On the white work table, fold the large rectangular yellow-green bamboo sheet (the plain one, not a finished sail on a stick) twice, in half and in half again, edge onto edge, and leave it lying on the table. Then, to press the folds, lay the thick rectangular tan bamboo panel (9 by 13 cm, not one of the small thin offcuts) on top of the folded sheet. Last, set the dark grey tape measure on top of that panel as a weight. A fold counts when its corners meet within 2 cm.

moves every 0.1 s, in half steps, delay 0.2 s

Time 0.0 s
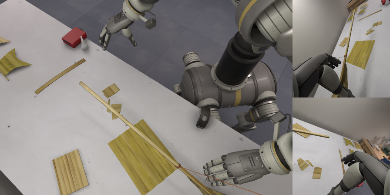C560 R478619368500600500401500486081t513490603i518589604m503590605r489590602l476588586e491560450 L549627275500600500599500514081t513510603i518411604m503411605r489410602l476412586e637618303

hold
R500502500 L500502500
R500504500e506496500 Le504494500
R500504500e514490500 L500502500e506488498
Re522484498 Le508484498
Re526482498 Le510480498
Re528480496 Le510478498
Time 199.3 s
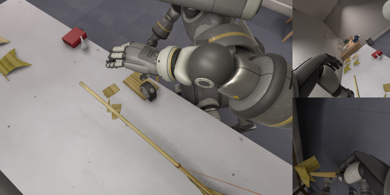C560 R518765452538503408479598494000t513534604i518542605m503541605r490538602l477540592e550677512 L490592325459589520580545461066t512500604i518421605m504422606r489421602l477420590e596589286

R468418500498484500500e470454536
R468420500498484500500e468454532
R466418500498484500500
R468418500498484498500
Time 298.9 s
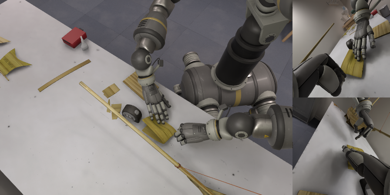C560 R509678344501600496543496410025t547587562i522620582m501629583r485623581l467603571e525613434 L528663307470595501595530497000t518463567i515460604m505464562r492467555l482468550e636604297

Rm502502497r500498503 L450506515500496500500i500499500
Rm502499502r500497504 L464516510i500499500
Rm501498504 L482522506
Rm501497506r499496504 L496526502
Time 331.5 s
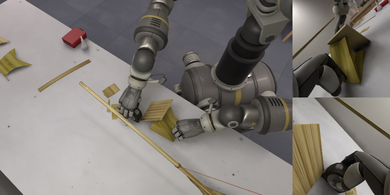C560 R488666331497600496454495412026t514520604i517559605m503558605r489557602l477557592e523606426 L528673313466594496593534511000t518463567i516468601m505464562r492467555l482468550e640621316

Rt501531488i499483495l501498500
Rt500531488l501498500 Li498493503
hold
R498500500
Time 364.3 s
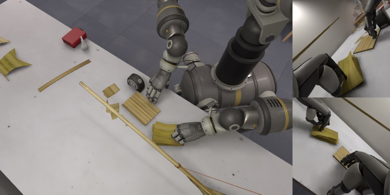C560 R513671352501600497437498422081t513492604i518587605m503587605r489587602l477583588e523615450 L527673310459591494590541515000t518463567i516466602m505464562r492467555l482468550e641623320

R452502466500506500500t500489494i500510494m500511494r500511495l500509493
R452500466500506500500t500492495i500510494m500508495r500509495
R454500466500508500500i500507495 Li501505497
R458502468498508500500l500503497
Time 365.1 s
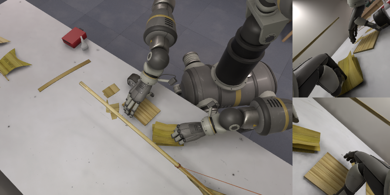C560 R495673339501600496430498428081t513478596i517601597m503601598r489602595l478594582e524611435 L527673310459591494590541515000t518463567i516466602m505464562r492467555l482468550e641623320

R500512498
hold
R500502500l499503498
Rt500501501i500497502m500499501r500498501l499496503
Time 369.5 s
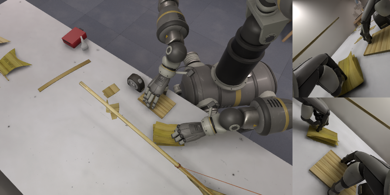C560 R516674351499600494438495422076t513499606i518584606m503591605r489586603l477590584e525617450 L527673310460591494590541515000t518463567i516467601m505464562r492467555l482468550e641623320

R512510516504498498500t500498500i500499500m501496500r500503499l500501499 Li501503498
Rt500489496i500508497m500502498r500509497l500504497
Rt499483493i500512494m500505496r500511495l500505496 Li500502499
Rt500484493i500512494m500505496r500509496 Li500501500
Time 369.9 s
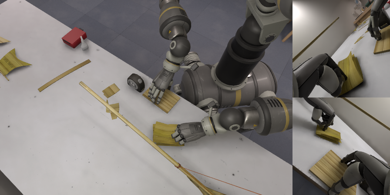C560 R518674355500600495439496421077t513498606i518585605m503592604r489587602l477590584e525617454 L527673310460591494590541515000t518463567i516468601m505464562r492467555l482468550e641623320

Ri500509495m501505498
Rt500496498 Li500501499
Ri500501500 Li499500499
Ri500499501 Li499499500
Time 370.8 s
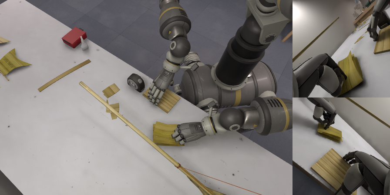C560 R519675355501600496439497421081t513481599i518597599m503599600r489598598l477595580e525618454 L527673310460591494590541515000t518463567i516466601m505464562r492467555l482468550e641623320

Li500502500
R498502498m499498501
Li500502499
Rm500498501 Li500502499
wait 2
R496502494500502500500
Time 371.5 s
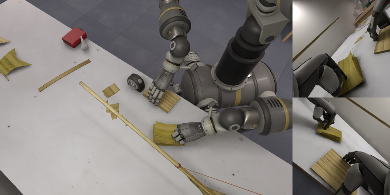C560 R518675355501600496439497421081t513481599i518597599m503598600r489598598l477595580e525617453 L527673310460591494590541515000t518463567i516467601m505464562r492467555l482468550e641623320

R492502488500506500500
R488500486500508498500m500499501
R488500486502506498500m500501500
R492506490502504500500
R498510496
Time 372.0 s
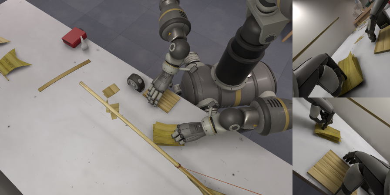C560 R516675353501600496436498423081t513481599i518597599m503597601r489598598l477595580e526618450 L527673310460591494590541515000t518463567i516467601m505464562r492467555l482468550e641623320

R502510506498500500500
R506506510498500502500
R510506514498500502500 Li500501499
R512506514496500502500
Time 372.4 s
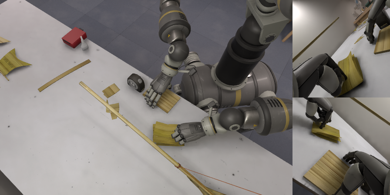C560 R516676353500600495435497424081t513481599i518597599m503599600r489598598l477595580e526619451 L527673310460591494590541515000t518463567i516467601m505464562r492467555l482468550e641623320

R510506514496500502500m500497501 Li500501500
R510506514496500504500
R510506514494500504500m500496501e506506518
R508506512496502504500m500496501 Li500501499
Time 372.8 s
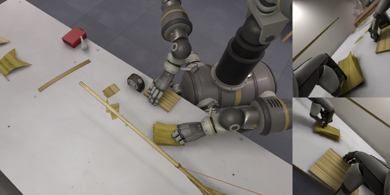C560 R519677356498600492435493424081t513481599i518597599m503600600r489598598l477595580e528621455 L527673310460591494590541515000t518463567i516467601m505464562r492467555l482468550e641623320

R504504506
R502504502500500500500 Li500500499
Rm500496501 Li499500500
R500502500
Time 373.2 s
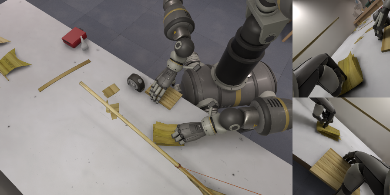C560 R520677357495599490435489425081t513481599i518597599m503598600r489598598l477595580e529622458 L527673310460591494590541515000t518463567i516467601m505464562r492467555l482468550e641623320

Li500501500
Rt500501501m500497502r500498501l500498502
R498502498t500505503i500496503m500495504r500495503l500495504
R496502496t500508505i500493505m500492505r500491504l500492506
R496502494t500511505i500490505m500489504r500489503l500493505
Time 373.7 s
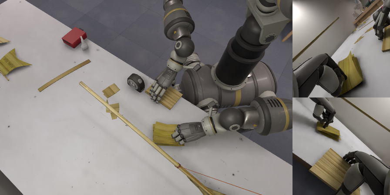C560 R520677357495599489435488425081t513483600i518596601m503597602r489595600l477592583e529622458 L527673310460591494590541515000t518463567i516467601m505464562r492467555l482468550e641623320

R496504494m500487503r500493502l500495503
R496504496t500502501i500499500m501494502r500502500l500497502
Rm501495502
hold
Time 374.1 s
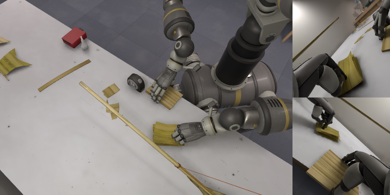C560 R519676356494599489435488425081t513487602i518591603m503592604r489590601l477586587e529621457 L527673310460591494590541515000t518463567i516467601m505464562r492467555l482468550e641623320

Ri500501500m500495501l500498501
R498506498
hold
Rt500505501i500496501m501499500r500499500l500502499
Rt500513503i500493502m501497501r500498501
Rt500519504i500490503m501495501r500497501
R500500500t500518504i500490503m500493502
R500494500t500519503i500487504m500490502r501496501l500499501
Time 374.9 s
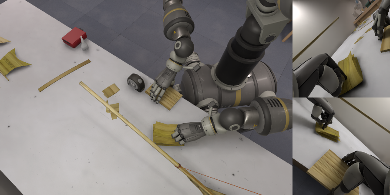C560 R519676356494599489435488425081t513491604i518591603m503592603r489592601l477585587e529621457 L527673310460591494590541515000t518463567i516467601m505464562r492467555l482468550e641623320

R498488498i499486504l500498501
R498484498t499518503m501490502 Li499500500
R496488498t500516502i500491502m501491501r500497501l500498501
R494488494t500513500i500493501m500494500l500497501
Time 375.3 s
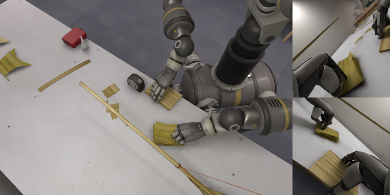C560 R520674357495599489435489425068t513503606i517582606m503586605r490588602l477584588e528621457 L527673310460591494590541515000t518463567i516466602m505464562r492467555l482468550e641623320

R490488488m500497500
R488492482t500484497i500506498m500502500r500497499l500501499
R488496482l500501500
R490498486
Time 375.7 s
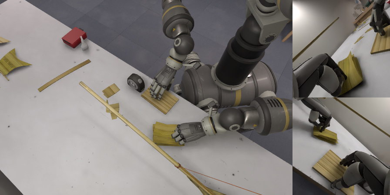C560 R518672355495599490435489425050t513515607i517575607m503580605r490586603l477581589e527619455 L527673310460591494590541515000t518463567i516466602m505464562r492467555l482468550e641623320

Rt500493499
Rl500501500
L500500500500500500500
Li499500500
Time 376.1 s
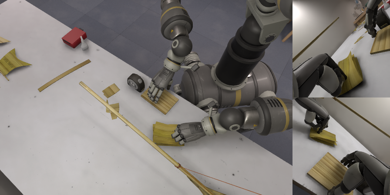C560 R516671353495599490435489425075t513496604i517583605m504583605r490584602l477582589e527619454 L527673310460591494590541515000t518463567i516466602m505464562r492467555l482468550e641623320

hold
L500510498
Li499498500
Li499498501
hold
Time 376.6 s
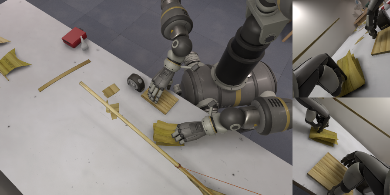C560 R516671353495599490435489425075t513495605i517583605m504583605r490584602l477582589e527619454 L527672310459591494590541515000t518463567i516467601m505464562r492467555l482468550e641623320

L500510500i499498501
R498500498 L502514500
R498498498 L502518500
hold
hold
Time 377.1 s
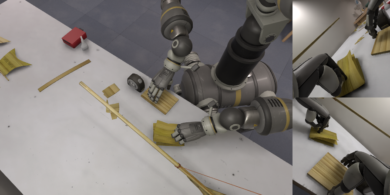C560 R516671353495599490435489425075t513495605i517583605m504583605r490584602l477582589e526619454 L527672310459591494590541515000t518463567i516466601m505464562r492467555l482468550e641623320

R496502496504500496500i500501500m500501500l500502499
R490504492506500492500t500496499i500504500m500504500r500504500l499504498
R488504490508500492500t500493498i500507498m500508499r500507500l499507496 Li499500500
R490504494508500494500t500490496i500509496m500510497r500510498l500508495
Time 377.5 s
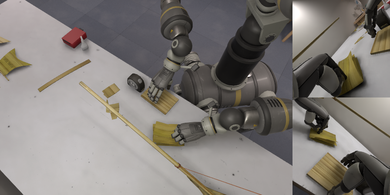C560 R516671352498600492435493424077t513495604i517585605m504584606r490585602l477584588e526618452 L527673310459591494590541515000t518463567i516466601m505464562r492467555l482468550e641623320

R494502496t500489495i500509495m500511495r500511495l500510493 Li500501500
Rt499489494i500511494m500511494r500511494
Ri500511494
Ri501508495l500504497
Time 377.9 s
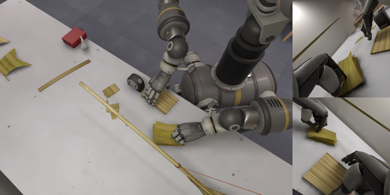C560 R514671351501600495435497424081t513482599i517593602m503597601r490597598l477594582e525617450 L527673310459591494590541515000t518463567i516466602m505464562r492467555l482468550e641623320

R498508498t501498499i501506496m500501499l500503497
R498516498502498498500i500504497
R500520498i500503497
R500518498i500503497
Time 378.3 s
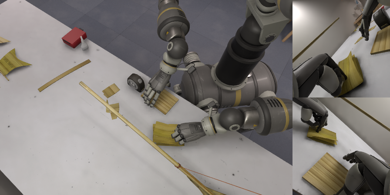C560 R514672351501600496435497424081t512478597i518598600m503601599r490601596l477597579e525617449 L527673310459591494590542515000t518463567i516467602m505464562r492467555l482468550e641623320

R500512500i500503497 Li499499500
R498504500i500503497
Ri500503497
Rt500502501i500497502m500498501r500497502l500499501
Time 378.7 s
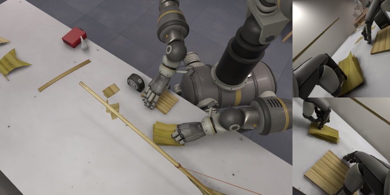C560 R514675351502600496435498424081t513478597i517598600m503601598r490601596l476598578e526618449 L527673310459591494590542515000t518463567i516466602m505464562r492467555l482468550e641623320

Rt500506503i500489505m500495503r500494504l500496504
Rt500509505m500492506r500490505l500493506
Rt500511506m500490506r500494503l500491507 Li500501500
Rm500495503r500494503l500492506
Rm500493502r500496502
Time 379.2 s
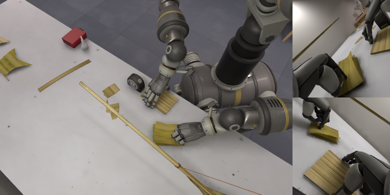C560 R514675351502600496435498424081t513484601i517589604m503596603r490594600l476593582e526618449 L527673310459591494590542515000t518463567i516466602m505464562r492467555l482468550e641623320

Rm500498500r500494501l500496502 Li500501499
Rt500508502i500495501m500497500r500494500l500497502
Rt500513503i500493502m500496500
Rt500514503i500493502m500496501r500498501
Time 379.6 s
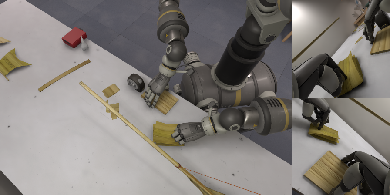C560 R514675351501600496436498424081t513487602i517588604m503593604r490588602l477585587e526618449 L527673310459591494590542515000t518463567i516466602m505464562r492467555l482468550e641623320

Ri500493502m500496501r500497501 Li500502499
Rt500514504i500491502m500494502l500498501
Rt500510503i500492502m500495502r500498501l500497501 Li500503499
Rt500508502i500494501m500497501
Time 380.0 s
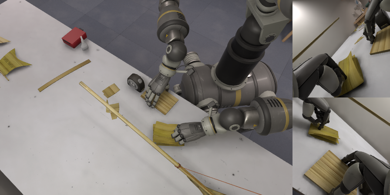C560 R514675351501600496436498424081t513489603i517588605m503591604r490587602l476584588e526618449 L527673310459591494590542515000t518463567i516466601m505464562r492467555l482468550e641623320

Rt500510503i500493502r500498501 Li501504498
Rt500514503i500490502m500496500
R500506500502502498500t500515504m500496501
R504506498502508498500
R510506496502514500500i500490502
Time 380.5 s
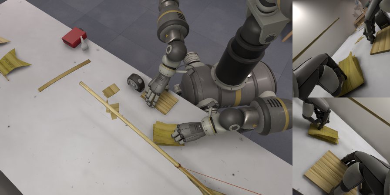C560 R514675351501600496435498424081t513489603i517587605m503589605r490587602l477581589e526618449 L527673310459591493590542515000t518463567i516466601m505464562r492467555l482468550e641623320

R518506492500524500500t501513503i500491502
R522506492500530498500t502510503i500493502m500498501r500499500e524520478 Li501504498
R518506496502534498500t503507502m500499500
R512506500502536500500t503508502i499492502m500498500r500498501
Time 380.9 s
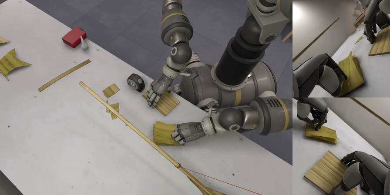C560 R517675349501600496424498435081t511489603i518587604m503590605r490588602l477581589e529621445 L527673310459591493590542515000t518463567i516467601m505464562r492467555l482468550e641623320

R510506502500536500500t502511503i499489502m500496500r500497501 Li501504498
R510504504500536498500t502514504
R510504506502536498500t501513503i499491502r500499500
R510506508502536500500m500499500r500499500e524514480 Li501504498
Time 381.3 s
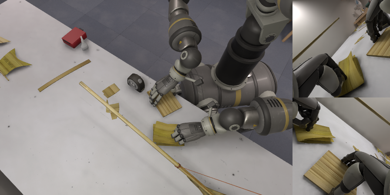C560 R519675349500600496410498457081t513489603i518587605m504588605r490587603l477581589e535625441 L527673310459591494590542515000t518463567i516467601m505464562r492467555l482468550e641623320

R510506512502538500500t502510503i499493502e522512482
R512504512500536500500t502507503i499494502m500500501
R510504508500528500500t502506503r499499500
R506506506502520500500t501505502i500494501
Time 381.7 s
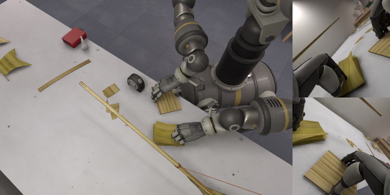C560 R521675351499600496402498482081t513489603i517588604m504589605r490588602l477581589e540628437 L526673310459591494590542515000t518463567i516467601m505464562r492467555l482468550e641623320

R502506504502512500500t501506502i500492502m499499500r500498501
Rt501510503i500491502m499498500r500497501
hold
Rt501511503r500499500 Li501503499
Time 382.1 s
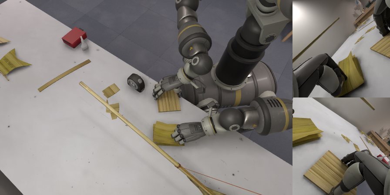C560 R522675352498600497400497491081t513488603i518587605m503590605r490587603l477581589e542629436 L527673310459591494590542515000t518463567i516468601m505464562r492467555l482468550e641623320

Rt500511503i499492502
R500504506500500498500t500510503 Li500502499
R500504512t500509503i499493502r500498500 Li501503498
R498506516i499492502
R498506516t500508502i499493502 Li500501499
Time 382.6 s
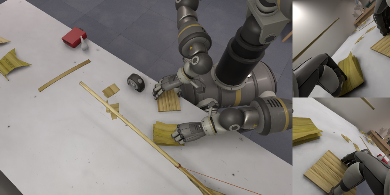C560 R522675353498600497400498491081t513489603i518587605m503589605r490587602l477581589e542629437 L527673310459591494590542515000t518463567i516468601m505464562r492467555l482468550e641623320

R498506516t499507502r500497501
R498506518t499510503i499490502
R498506518t499511503r501497501 Li500501500
R500506514t499509502i500493501r501498500l500499501
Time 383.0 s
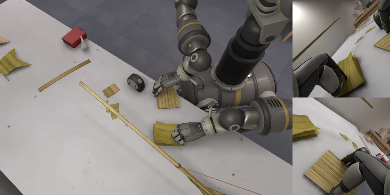C560 R522675357498600496400498491081t513488603i517586605m503589605r490586602l477581589e542630440 L527673310459591494590542515000t518463567i516467601m505464562r492467555l482468550e641623320

R500506510t500503501i500498501r500500499l500500501
Rt500499500i500501500m500501500r500501500
Ri500501500l500501499 Li500501499
Rt500499500i500501500m500502500r500501501 Li500500499
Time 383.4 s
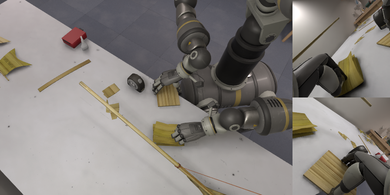C560 R522675358498600496400498491081t513488603i517588605m504589605r490587602l477580590e542630442 L527673310459591494590542515000t518463567i516467602m505464562r492467555l482468550e641623320

Rr500502500l500504498 Li500499500
Rt500497498i500503499m499505499r500503499l500505497
R498504500t500494496i500508496m499509496r500508496l500506497 Li500501500
R498504500t499492495i500510494m499512493r500509495l499508496
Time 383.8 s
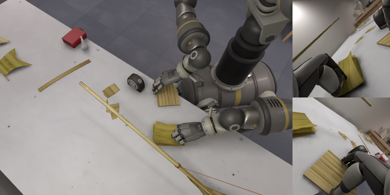C560 R522675358498600497400498491081t514486602i518589604m504591604r490589602l477581589e542630442 L527673310459591494590542515000t518463567i516466601m505464562r492467555l482468550e641623320

Rt499495497i500509495r500508496l499506497
Rm500503498l500506496 Li500501499
Rt501500500m500499501l500507495
R500500500
